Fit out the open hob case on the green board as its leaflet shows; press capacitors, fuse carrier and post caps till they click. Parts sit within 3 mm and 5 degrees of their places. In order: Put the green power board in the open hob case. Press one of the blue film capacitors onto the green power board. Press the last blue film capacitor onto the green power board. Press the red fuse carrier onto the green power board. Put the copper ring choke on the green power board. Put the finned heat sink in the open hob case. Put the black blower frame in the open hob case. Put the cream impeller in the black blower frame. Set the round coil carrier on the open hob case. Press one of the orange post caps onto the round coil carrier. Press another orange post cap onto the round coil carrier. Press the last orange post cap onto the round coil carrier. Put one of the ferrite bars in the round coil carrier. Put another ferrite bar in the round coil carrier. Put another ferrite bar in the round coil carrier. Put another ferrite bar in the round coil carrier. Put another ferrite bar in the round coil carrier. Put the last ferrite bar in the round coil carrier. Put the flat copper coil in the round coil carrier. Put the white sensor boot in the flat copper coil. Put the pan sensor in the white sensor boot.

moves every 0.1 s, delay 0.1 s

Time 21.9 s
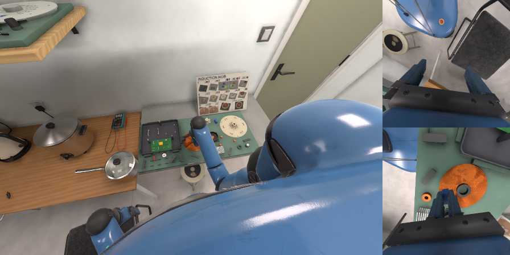C555 R508685348499600504443496582015e541654278 L426693248500600500422500438094e477643188

R445499498498510501500
R445499497498511500500
R445499497498511499500
R444498498498510500500
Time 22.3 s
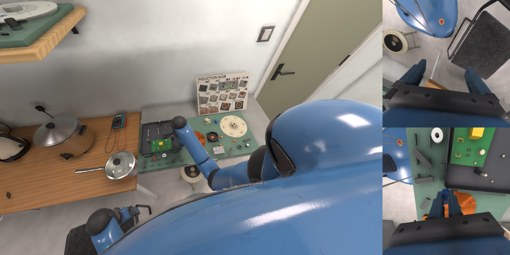C555 R484685346500600501457499590015e531652286 L426693248500600500422500438094e477643187

R444498498499510500500
R445499498500510500500
R446501498500510501500
R452507498500509501500
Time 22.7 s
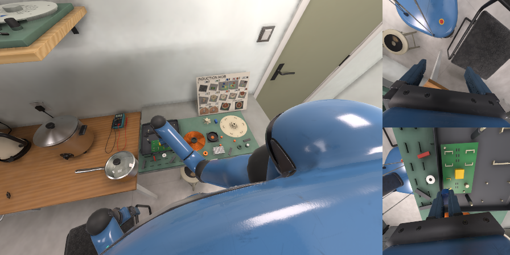C555 R460684345501600500471501596015e517646294 L426693248500600500422500438094e477643187

R461513498500507501500
R477515499
R492513500
R499508500
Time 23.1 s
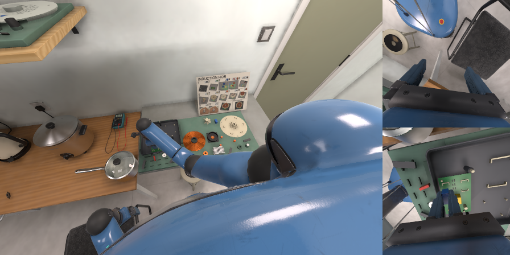C555 R444689344501600499481501598015e507641298 L426693248500600500422500438094e477643187

hold
hold
hold
R500503500500501500500
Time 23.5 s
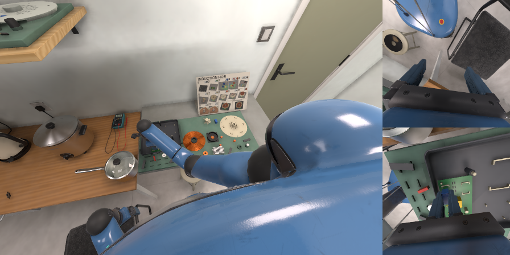C555 R443691344500600499481500598015e507641298 L426693248500600500422500438094e477643188

R500507500
R500508500500501500500
R500506500
R500505500
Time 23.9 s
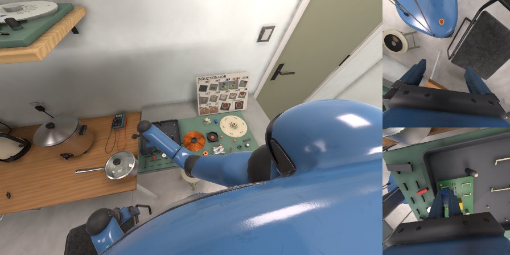C555 R443694344500600499482501598015e507641297 L426693248500600500422500438094e477643188

R500504500
R500502500
hold
hold
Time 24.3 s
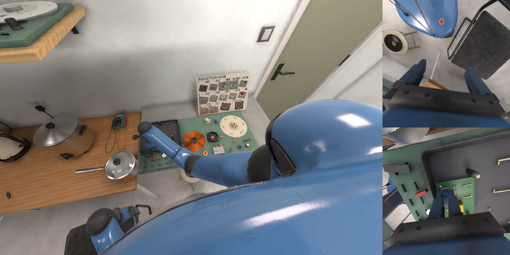C555 R443695345500600499482500598015e507641297 L426693248500600500422500438094e477643188

R500502500
R500504500
R500506500
R500508500
R500510500
R501512500
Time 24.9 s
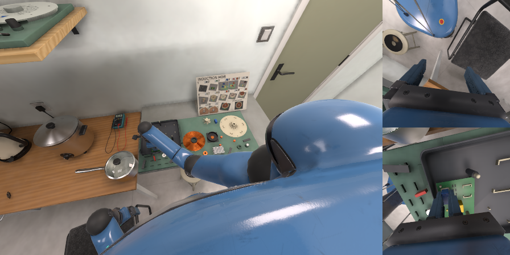C555 R442695345500600500482500598015e507641298 L426693249500600500422500438094e476643188

hold
hold
R500507500
R500503500
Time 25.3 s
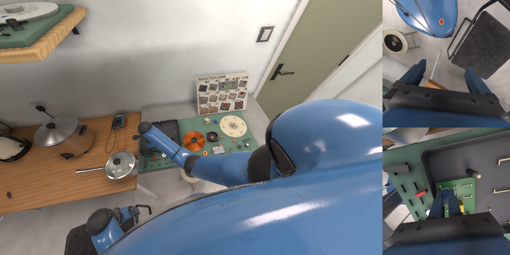C555 R442696345500600500482500598015e507641299 L426693249500600500422500438094e476643188

R500500500
R500498500
hold
hold
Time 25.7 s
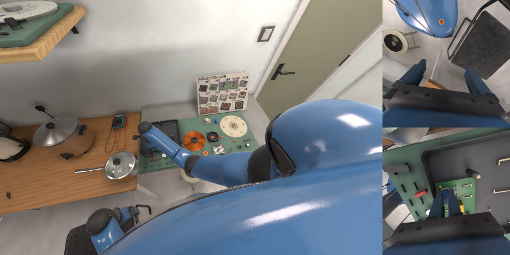C555 R443695344500600499482501598015e507641297 L426693248500600500422500438094e477643187

hold
hold
R500500500
R500501500500500500510
R500501500
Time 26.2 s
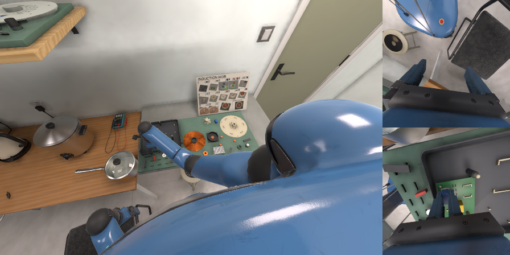C555 R443695345500600499482501598015e507641297 L426693248500600500422500438094e477643187

hold
hold
hold
hold
R500495500
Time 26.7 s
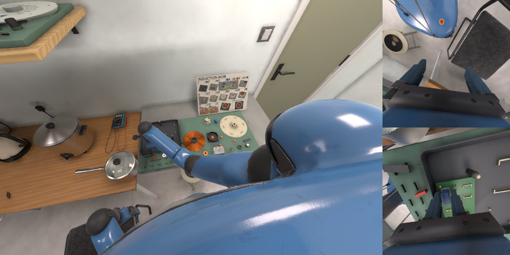C555 R443695345500600499482501598025e507641298 L426693248500600500422500438094e477643188

R501488500
R503478502500499500500
R508471505500496500505
R521473512500491500500
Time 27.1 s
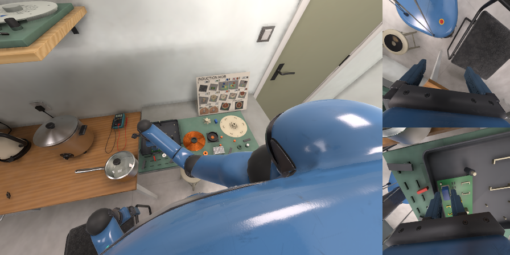C555 R444690345500600499481501598025e507641298 L426693248500600500422500438094e477643188

R534481518500486499500
R540491521500483499500
R541498522500482500500
R541501522500482500500
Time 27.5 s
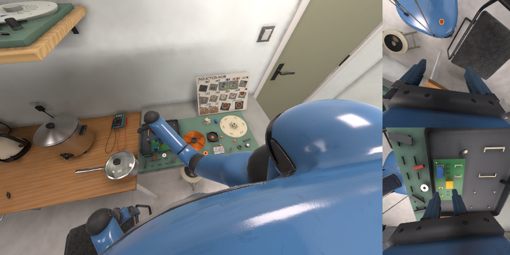C555 R456681352500600500463500593030e513643299 L426693248500600500422500438094e477643188

R540501523500483500500
R540502522500483499500
R540502522500482499500
R541501522500482500500
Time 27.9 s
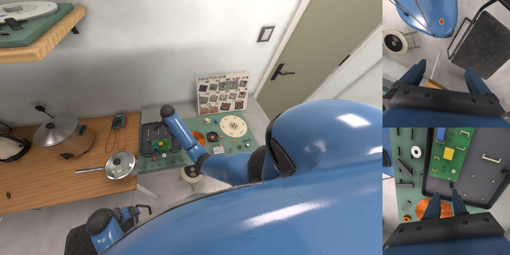C555 R474682362500600500440500580030e521645301 L426693248500600500422500438094e477643188

R541501522500482500500
R540501522500483500500
R540501523500483500500
R541501523501482499500
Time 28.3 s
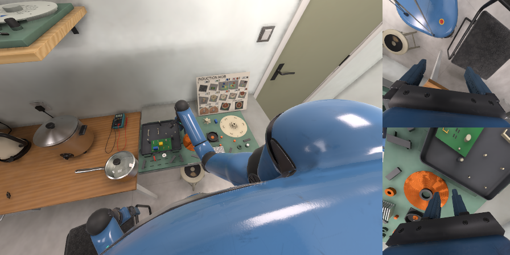C555 R492683372499600499420500561030e527646304 L426693248500600500422500438094e477643188

R541501522501482499500
R540501522500482500500
R540501522500482500500
R540501522501483500500
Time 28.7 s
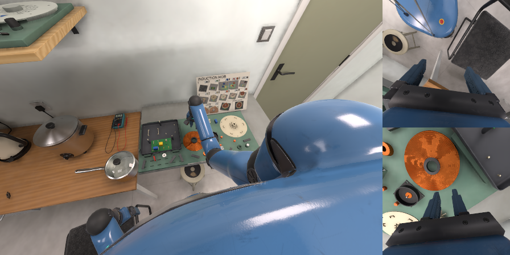C555 R510683382500600500407500537030e533645308 L426693248500600500422500438094e477643188

R540501522501483499500
R541501523500482499500
R540501523500482500500
R540502522500482500500
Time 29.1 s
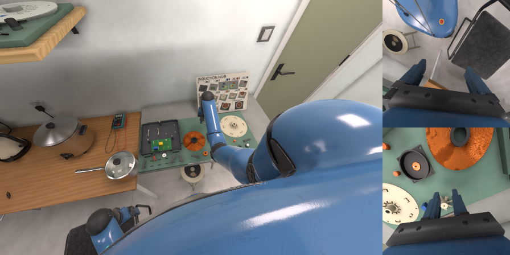C555 R528684392500600500401500511030e539642315 L426693248500600500422500438094e477643188

R540502522500483500500
R536504520501485500500
R530507516501487499500
R519509510500491499500
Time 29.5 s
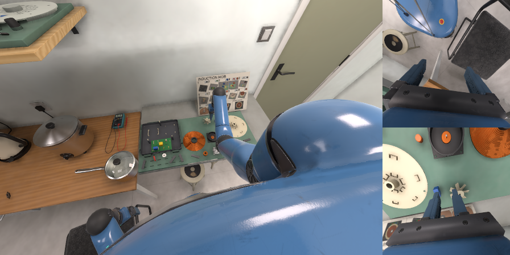C555 R545685401499600500401499485030e545637322 L426693248500600500422500438094e477643187

R509509505500496500500
R503505502
hold
hold
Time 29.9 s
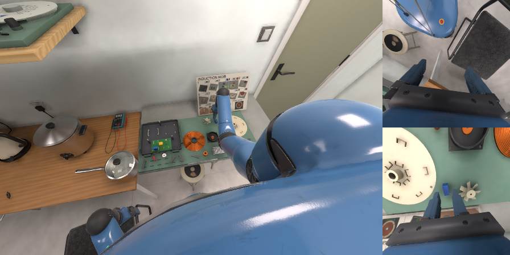C555 R550689404500600499403500477030e547635325 L426693248500600500422500438094e477643187

hold
R500505499
R500511500
R500516500
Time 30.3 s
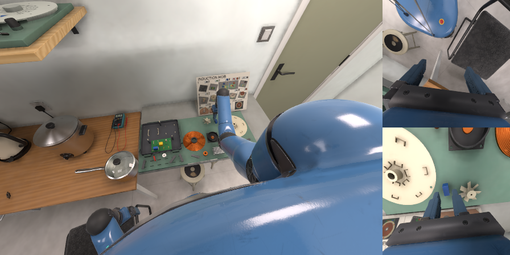C555 R550690404500600500403500477030e547636325 L426693248500600500422500438094e477643188

R500519500
R500517499
R500511499
R500505500
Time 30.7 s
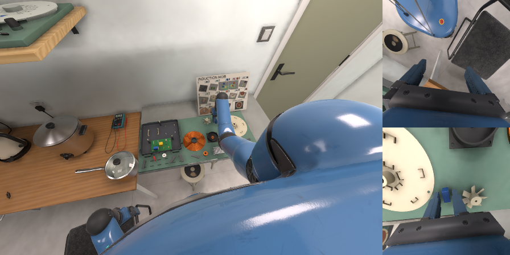C555 R550698404500600500403500477030e547636325 L426693248500600500422500438094e477643187

hold
hold
R500500500500500500470
hold
hold
